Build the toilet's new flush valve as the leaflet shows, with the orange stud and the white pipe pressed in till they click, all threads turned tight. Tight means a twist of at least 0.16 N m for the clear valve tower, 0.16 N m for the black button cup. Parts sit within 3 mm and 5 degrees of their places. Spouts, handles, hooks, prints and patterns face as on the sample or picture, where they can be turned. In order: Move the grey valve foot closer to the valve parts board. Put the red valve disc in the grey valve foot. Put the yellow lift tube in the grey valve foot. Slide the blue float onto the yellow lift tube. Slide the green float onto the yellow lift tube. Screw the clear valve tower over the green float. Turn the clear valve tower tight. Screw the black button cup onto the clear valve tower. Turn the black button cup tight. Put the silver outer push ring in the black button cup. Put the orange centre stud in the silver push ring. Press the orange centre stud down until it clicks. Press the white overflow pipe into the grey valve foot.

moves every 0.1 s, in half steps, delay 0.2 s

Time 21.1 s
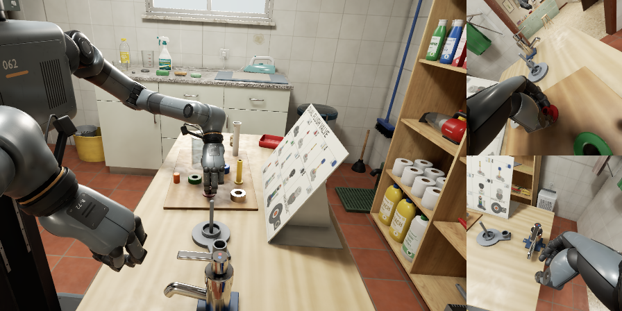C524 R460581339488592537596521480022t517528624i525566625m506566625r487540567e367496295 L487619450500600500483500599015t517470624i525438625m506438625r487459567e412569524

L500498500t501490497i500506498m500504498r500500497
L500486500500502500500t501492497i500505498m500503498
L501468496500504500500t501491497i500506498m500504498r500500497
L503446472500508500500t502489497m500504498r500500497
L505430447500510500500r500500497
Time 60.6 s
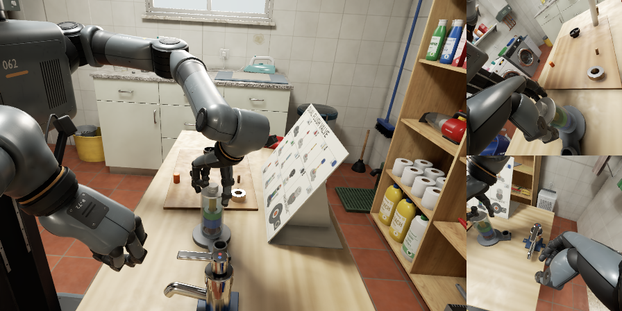C524 R460581339488592537596521480022t517528624i525566625m506566625r487540567e367496295 L492596404497600497572500430068t517495624i527412625m506411625r487460566e461525454

L500500503499400502500
L499500502499396502500e506498581
L498500503499396502500
L498498503497396500500e496484605
L497498500497396500500
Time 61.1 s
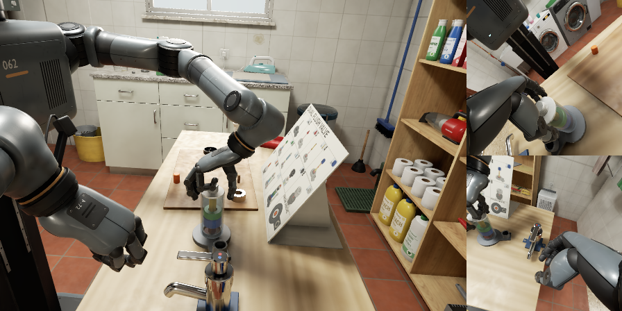C524 R460581339488592537596521480022t517528624i525566625m506566625r487540567e367496295 L492596403500600497600500503067t517495624i527412625m506411625r487460567e462526466

L497498500497396500500e482470598
L497500500498396499500
L497498500498398499500e475444570
L497498500497414500500
L498500499497434500500e483440520
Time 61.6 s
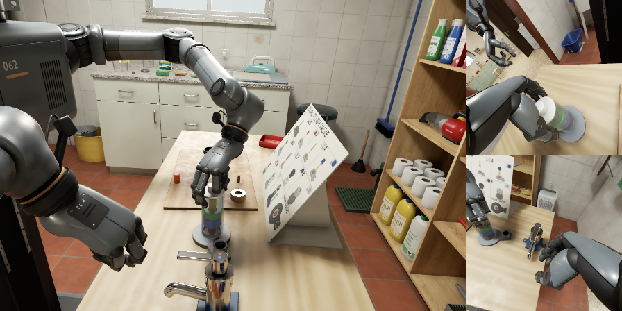C524 R460581339488592537596521480022t517528624i525566625m506566625r487540567e367496295 L492596404503600499553499585067t517495624i527412625m506411625r487460567e459519492

L498502499498444499500
L500500497498450499500e489414470
L497498498497460500500
L497498500500470500500e492454477
L497500500499474502500
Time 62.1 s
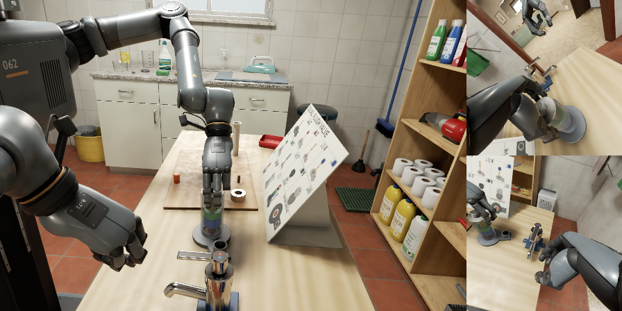C524 R460581339488592537596521480022t517528624i525566625m506566625r487540567e367496295 L492596404504600501490500600067t517495624i527412625m506411625r487460567e455500495

L499502502499474502500
L500502503500474500500e501546540
L502500501498474499500
L501498498498474499500
L500500497500470500500
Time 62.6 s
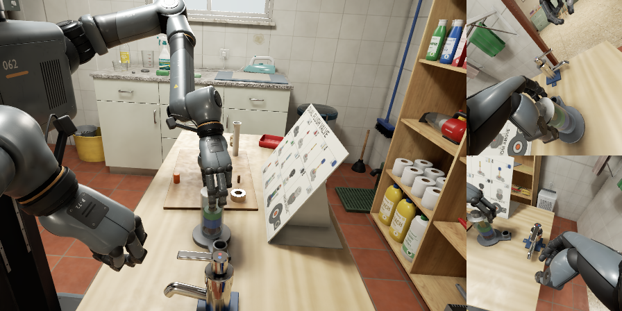C524 R460581339488592537596521480022t517528624i525566625m506566625r487540567e367496295 L491596404503600502464499593067t517495624i527412625m506411625r487460567e454500497

L501500498500442500500
L503500500500412500500e511554495
L503498500498398499500
L500498497498396499500e525530444
L498500496500396500500
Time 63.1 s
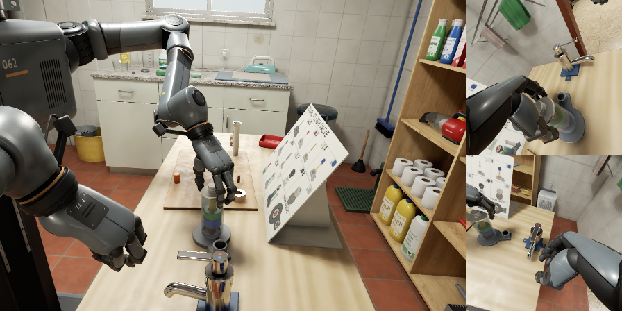C524 R460581339488592537596521480022t517528624i525566625m506566625r487540567e367496295 L492596404502600503425499566067t517495624i527412625m506411625r487460567e455513502

L501500496500396500500e526526415
L501502498502396501500
L500502500502402501500t500497500i500503500m500503500e515524417
L497500500502428501500t500491500i499508500m500508500
L498500499502460501500t500498500i500501500m500501500
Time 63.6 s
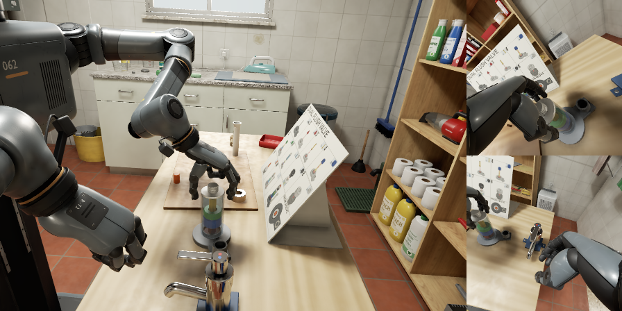C524 R460581339488592537596521480022t517528624i525566625m506566625r487540567e367496295 L492596403499600503404500473067t517495624i527412625m506411625r487460567e461522484

L497502500502482501500t500489500i500505500m500505499r500500499
Lt500499500i500502500m500502500r500501500
Lt500496500i500505500m500505500
Lt500494500m500503500
Lt501478496i499510499m500509498r500499498
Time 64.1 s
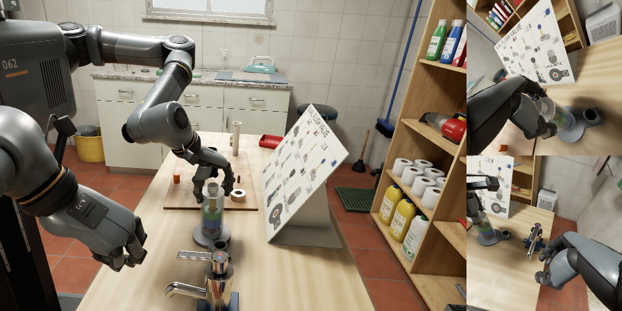C524 R460581339488592537596521480022t517528624i525566625m506566625r487540567e367496295 L492596403498600503420500440054t517487624i527417625m506417624r487460566e462525475

Lt502464491i499517498m500516496r500500497e498524506
Lt503462489i499519497m500518495r500500497e495554511
Lt503461488i498522496m500521494r500500497e491566513
Lt504463489i498521496m500520495r500500497e489562509
L500500503t504466491i499519497m500519496r500500497e488556504
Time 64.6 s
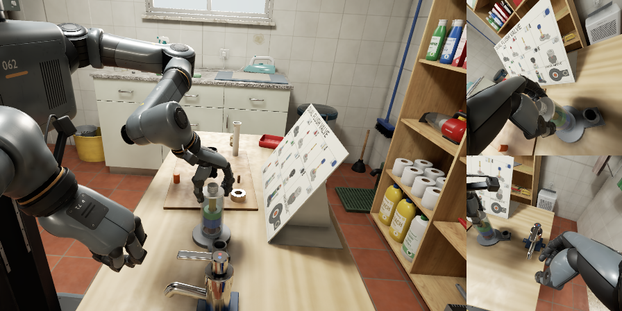C524 R460581339488592537596521480022t517528624i525566625m506566625r487540567e367496295 L492596403498600503420500440049t516484623i527419625m506418624r487460564e462530476

Lt503471493i499516498m500516497r500500497e492536501
Lt503476495i499513498m500513497
Lt502481497i499510499m500510498r500499497
Lt502485498i499508499m500508498
Lt502486498i499507499
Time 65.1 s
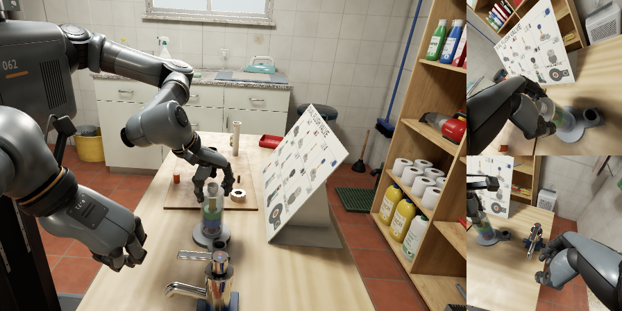C524 R460581339488592537596521480022t517528624i525566625m506566625r487540567e367496295 L492596403498600503420500440050t516485624i527419625m506419625r487460559e460542477

L500502500500504500500t502484498r500499499
L500504500500518500500t502477496i499511499m500511498r500498499e505472513
L500508500500538500500t503468493i499516498m500515497e506460526
L499508502500568500500t503465491i499517497m500517496e499462553
L497508500500592500500t504465491e488476580
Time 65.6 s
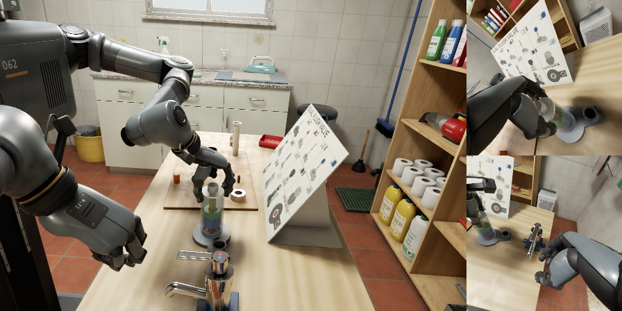C524 R459581339488592537596521480022t517528624i525566625m506566625r487540567e367496295 L492596403498600503414500448050t517486624i527420625m506419624r486458557e460539478

L498508503500602500500t504467492i499516498
L498508503500606500500t504468492m500516496
L498508503500606500500t504470493i499514498m500515497
L498508503500604500500t503473494m500513497e474464560
L498510503500604500500t503475495i499513498e484448540
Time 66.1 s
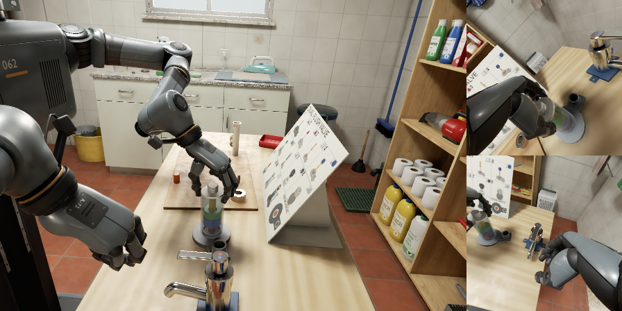C524 R459581339488592537596521480022t517528624i525566625m506566625r487540567e367496295 L491596404501600503406500534050t517485623i527420625m506419624r486457556e456531498

Re498504499 L498510503500600500500t503477496i499512499m500512498e491442516
L498508503500582500500t503477496i499511499m500511498
L499508504500564500500
L499508504502556501500i499512499m500512498
L500510503502556501500t503475495i499513498m500513497
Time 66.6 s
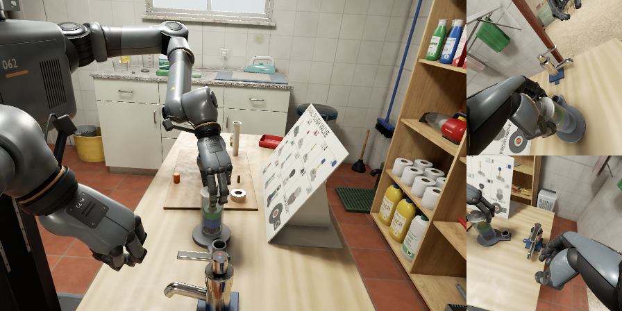C524 R460581339488592537596521480022t517528624i525566625m506566625r487540567e367496295 L491596404504600501465500594050t517485623i527419625m506419624r486457556e453517506

L500510503502558501500t502473494i499514498m500514497
L500508503502560501500t502472494i499515498
L500508503500562503500
L500508503500576503500e518554464
L500508503502594501500e524548439
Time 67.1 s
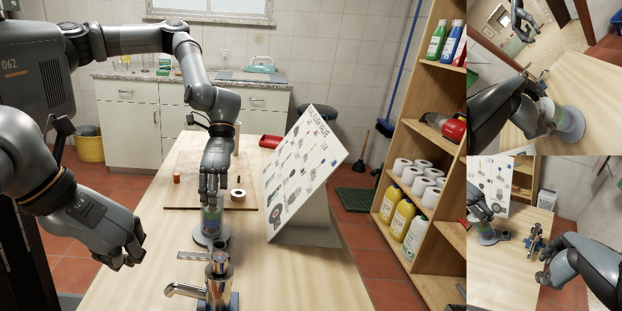C524 R459581339488592537596521480022t517528624i525566625m506566625r487540567e367496295 L491596404504600499519500598050t518485623i527419624m506419624r486457556e455515501

L500508503502602501500e526540418
Re500500500 L502508501502604501500e524532401
L502508501503606500500t502474495i499514499e519520391
L502508501503606500500
L502508501503606500500
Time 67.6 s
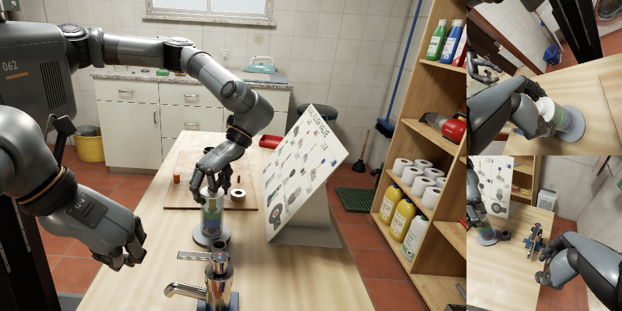C524 R460581339488592537596521480022t517528624i525566625m506566625r487540567e367497295 L492596404502600496588501547050t517485623i527419624m506419624r486457556e461526484

L503508500503606500500t502478496i499511499m500511498e494506408
L503508500503606500500t501491499i500505499m500505499e492498418
L501508498503602500500t501500500i500499500m500499500e490496441
L500504500503578500500t500501500e494494467
L500498500501548498500t500501500i500498500m500498500
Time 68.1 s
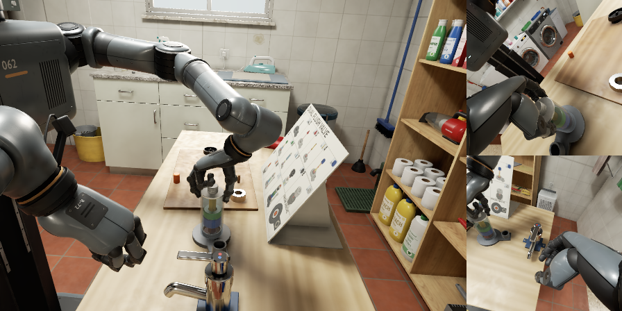C524 R459581339488592537596521480022t517528624i525566625m506566625r487540567e367496295 L492596404497600496588500452051t517487623i527419624m506419624r486457556e461528459

L500498500501524498500t500501500i500498500m500498500e499488494
Lt500504500i500495500m500495500
Lt500509500i501493500m500493500r500501505
Lt500507500i500496500m500495500r500503506
Lt500504500m500499500r500502507
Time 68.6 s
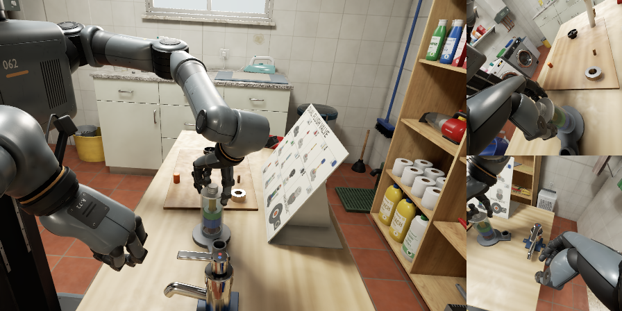C524 R460581339488592537596521480022t517528624i525566625m506566625r487540567e367496295 L493596404497600498568500427060t517490623i527415625m506414624r486457557e461525454

L500500500500498500500r500501505
L500500500500486500500t500499500r500500504
L498500499500470500500
L497500500500442500500
L499500502499412502500r500500501e506500536
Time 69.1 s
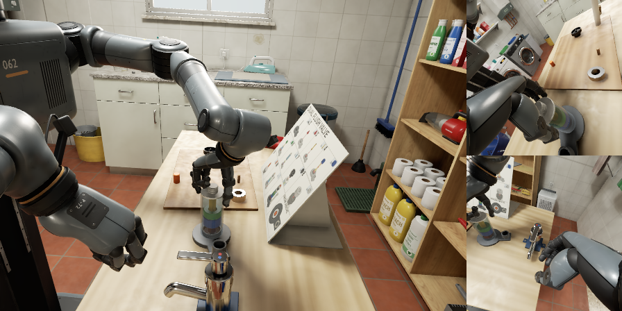C524 R460581339488592537596521480022t517528624i525566625m506566625r487540567e367496295 L492596404497600498573500432068t517496623i527412625m506412624r487460566e461526454

L500500503499398502500
L500500503499394502500
L498498503497394500500e505494597
L498498503498394499500
L497498500498394499500e489480605
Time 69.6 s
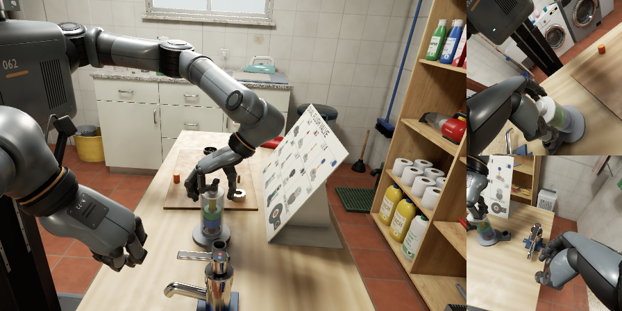C524 R460581339488592537596521480022t517528624i525566625m506566625r487540567e367496295 L492596404500600497599501511067t517495623i527412625m506412624r487460567e462527466

L497500500497396500500
L497500500497396500500e476460589
L497500500497396500500
L498498499497414500500e478438545
L498500499497438498500
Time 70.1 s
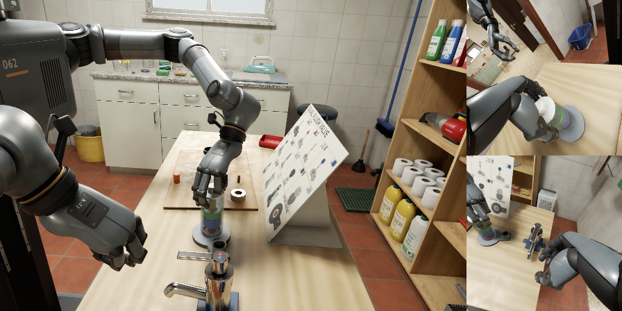C524 R460581339488592537596521480022t517528624i525566625m506566625r487540567e367496295 L492596404503600499544499590067t517495623i527412625m506412624r487460567e459520493

L498500499498450499500
L498500499498452499500
L500500500498454499500
L497498500499460502500e493460485
L494500498499466502500
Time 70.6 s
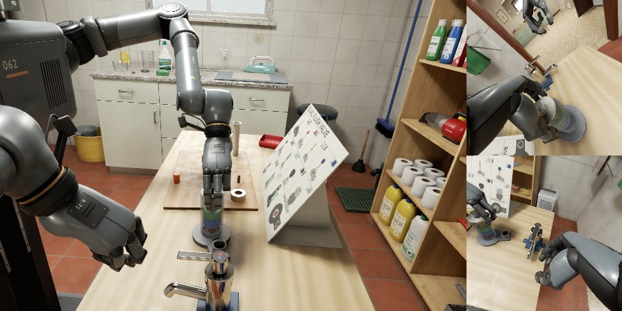C524 R460581339488592537596521480022t517528624i525566625m506566625r487540567e367496295 L492597404504600501488500599067t517495623i527412625m506412624r487460567e455503497

L498500499499466502500
L502500501500464500500
L503500502498462499500
L501500498498448499500e500550520
L501500498500420500500
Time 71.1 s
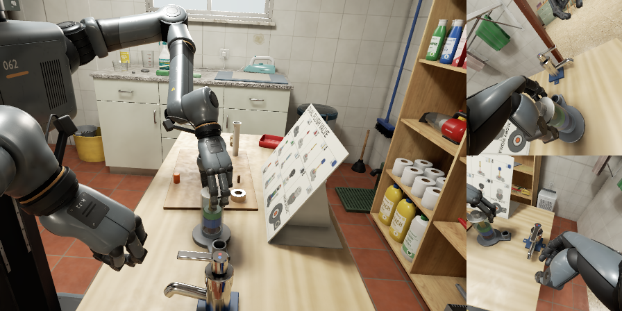C524 R460581339488592537596521480022t517528624i525566625m506566625r487540567e367497295 L491597404503600502455499589067t517495623i527412625m506412624r487460567e454506500

L501498496500402500500e516550477
L502498497498396499500e524534456
L501500498498394499500
L501500498500394500500e530526420
L498502499502394501500
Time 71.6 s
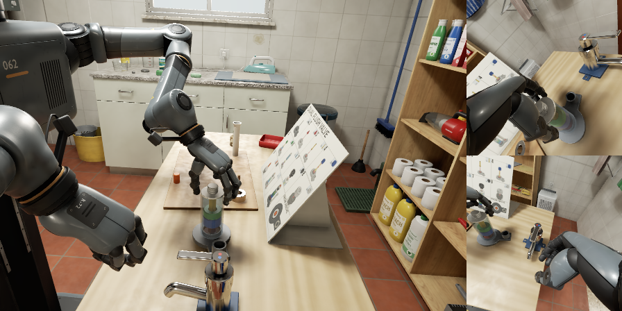C524 R460581339488592537596521480022t517528624i525566625m506566625r487540567e367496295 L492596404501600503404500528067t517495623i527412625m506412624r487460567e457518498

L501500498502394501500e518530410
L498500499502412501500t500494500i499506500m500506500
L498500499502446501500t500488500i499511500m500511500
L497502500502474501500t500490500i500504500m500504500r500500499
L499500502502490501500t500499500i500501500m500501500r500501500
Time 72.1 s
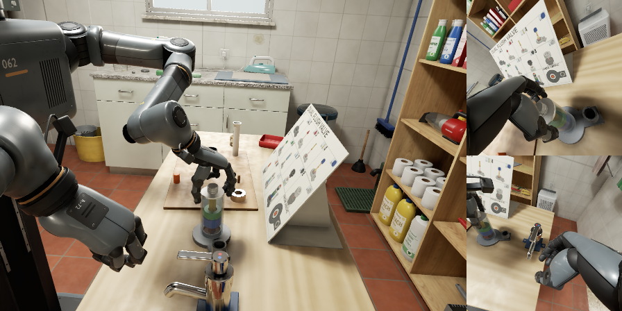C524 R460581338488592537596521480022t517528624i525566625m506566625r487540567e367496295 L492596404498600503418500442061t517492624i527415625m506415624r487460567e462526478

Lt501490499i500506499m500505499r500500499
Lt501476496i499514499m500513498r500500497
Lt503462490i498521497m500519495
Lr500500497
L498502499500508500500t503461489i498522496m500520495r500500497
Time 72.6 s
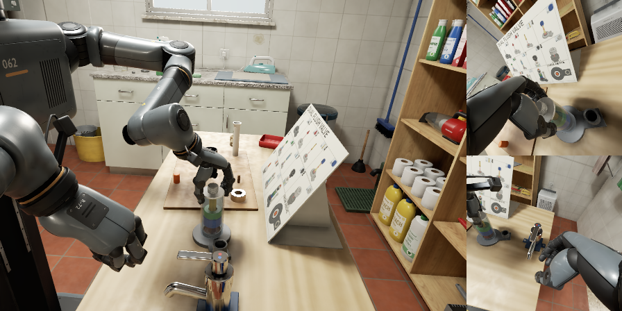C524 R460581339488592537596521480022t517528624i525566625m506566625r487540567e367496295 L492596404497600503423500436050t517486623i527420625m506420624r487460565e462528475

L498506499500524500500t503464490i498521496m500519495r500500497
L498508499500550500500t503468492i499519497m500517496r500500497e498480533
L497510500500580500500t503473494i499516498m500515497r500500497e493470561
L497510500500600500500t503478496i499513498m500513498e488472580
L497508500500606500500t503481497i499511499m500511498r500499498e480470584
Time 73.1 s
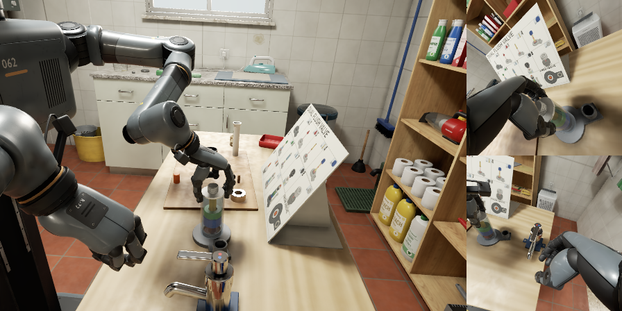C524 R459581339488592537596521480022t517528624i525566625m506566625r487540567e367496295 L492596404499600504409501460049t516485623i527420625m506420624r487460560e462526478

L496508502502608501500t503483498i499510499m500510499e474476582
L496510502502608501500t503483498m500509498r500499499e472478571
L496510502500606500500t502481498i499511499r500499499e475468553
L493510503500606503500t502475496i499513499m500512498r500499499
L494510501500588503500t503471494i499515498m500514497r500499499
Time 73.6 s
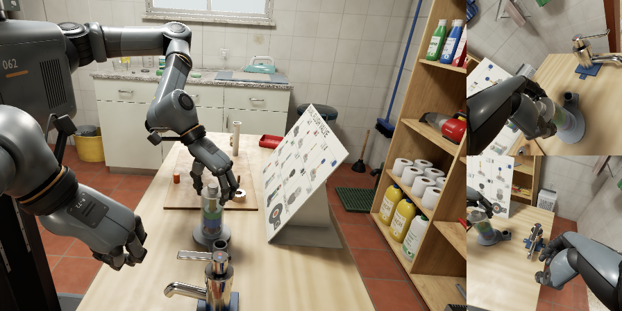C524 R460581339488592537596521480022t517528624i525566625m506566625r487540567e367496295 L492597404503600504416500554050t517487623i527420625m506420624r487459557e456517499

L497508500499554502500t503470493i499517497m500515496
L496508502499532502500t504470494m500515497
L497508500499524502500t504471494i499515498m500514497
L496508499502524501500
L494508501502524501500t504474495i499513498m500512497
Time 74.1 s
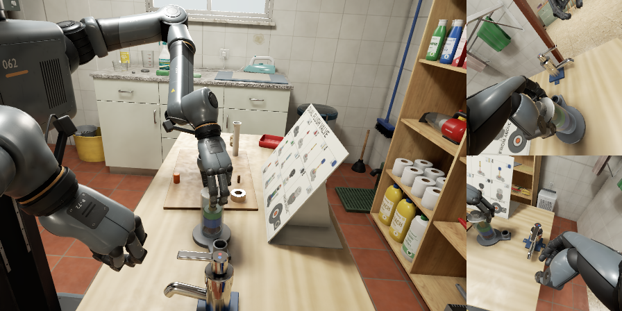C524 R460581339488592537596521480022t517528624i525566625m506566625r487540567e367496295 L491597404504600501461501592049t516486624i526421625m506420624r486457556e454506501

L497508500502522501500t504476496m500512498
L497508500500522500500t504477496i499512498m500511498e501454447
L497508500500522500500e504494481
L499508502502526501500t503478497i499511499m500510498e509548526
L498508503502540501500t503477496e510582544
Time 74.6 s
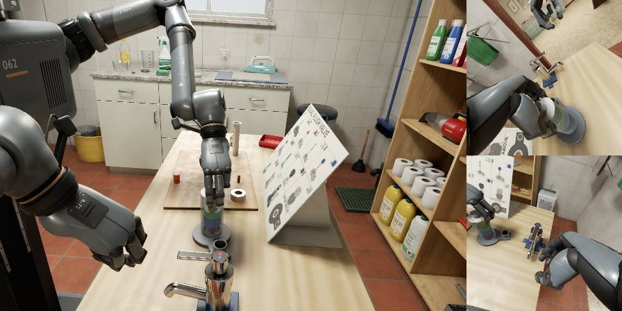C524 R460581339488592537596521480022t517528624i525566625m506566625r487540567e367496295 L492597404505600500481501598050t517487624i526421624m506421624r486457556e454493491

L498508503502552501500t503476496
L498508503502556501500
L498508503502566501500t502474495i499513498m500512497
L498510503502584501500t502473495i499514498e521568463
L498510503503600502500t502472495e526556433
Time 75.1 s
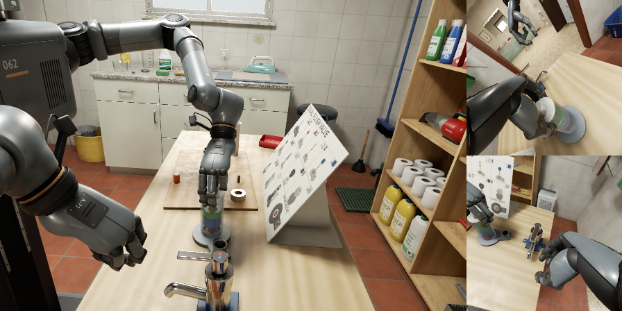C524 R460581339488592537596521480022t517528624i525566625m506566625r487540567e367496295 L491597404504600499524500597050t518487623i527421625m506421624r486457556e456511498

L500510503503606502500t502473495e524546411
L500510503502606501500e520536399
L500512503503606500500e511524398
L502512501503606500500t502474495i499512498m500511498e504508390
L502512501503608500500e497502397
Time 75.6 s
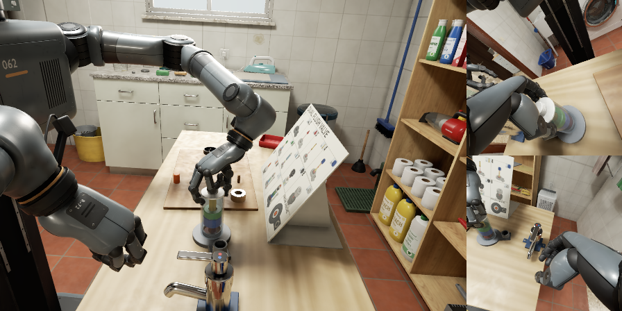C524 R459581339488592537596521480022t517528624i525566625m506566625r487540567e367496295 L492597404501600495592501538050t517487623i526421625m506421624r486457556e462524480

L502512501503602500500e493506414
L502512501503592500500e490508441
L502510501501578498500e493500461
L502510501501566498500t498475496
L502512501501552498500
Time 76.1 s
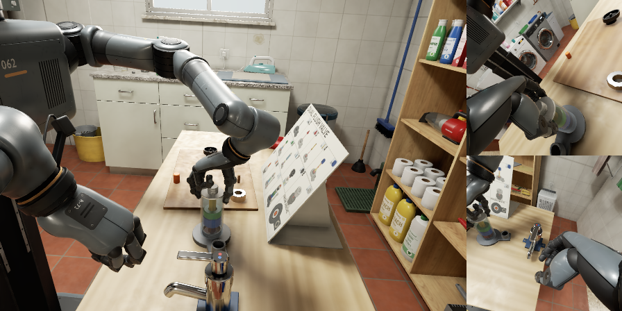C524 R459581338488592537596521480022t517528624i525566625m506566625r487540567e367496295 L492597404497600496587501450049t521487623i527421624m506422624r486457556e461525457

L503510500500538500500
L501510498500524500500t496476496m500510499
Lt496474495m500510498
hold
L500512500500504500500
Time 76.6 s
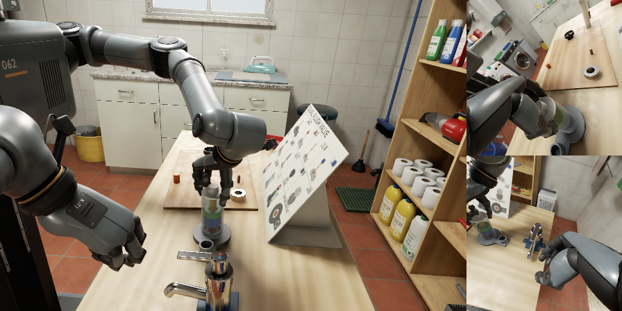C524 R459581339488592537596521480022t517528624i525566625m506566625r487540567e367496295 L492597404497600498564500423049t520487624i527420624m506421624r486457556e461524453

hold
hold
L500506500t497485498i500508499m500506499
L500500500t500499500i500501500m500501500
Lt501501500i500499500m500499500
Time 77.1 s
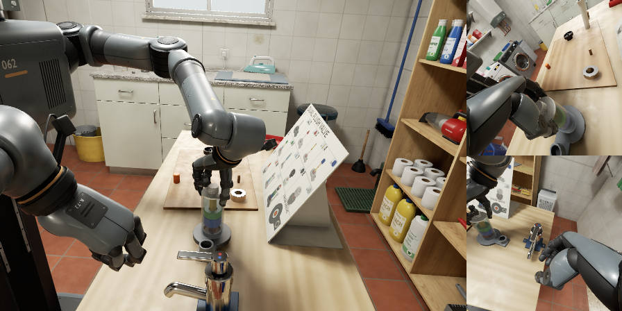C524 R459581339488592537596521480022t517528624i525566625m506566625r487540567e367496295 L492597404497600498564501423049t520487624i527421624m506422624r486457556e461524453

Lt501501500i500498500m500499500
Lt501501500i500498500m500498500
Lt500502500i500498500m500498500
Lt499508500i501493500m500492500r500501503
Lt498506500r500501505
Lt498504500r500501505
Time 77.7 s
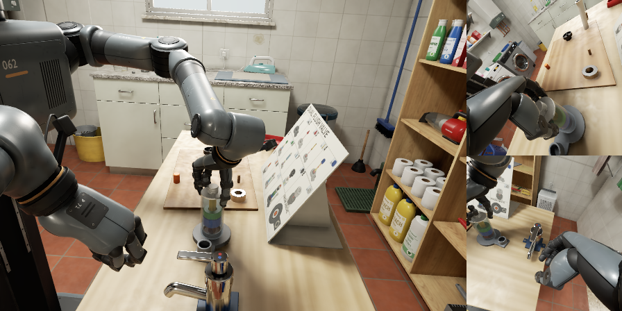C524 R460581339488592537596521480022t517528624i525566625m506566625r487540567e367496295 L492597404497600498563501422056t520490624i527417624m506418624r486458556e461524454

L500496500500498500500t498500500r500501506
L500482500500488500500m500500501r500501505
L500462503500478500500i500501501r500501504
L499444519500464500500e507468532
L497434539500454500500i500501500r500500501e509458560
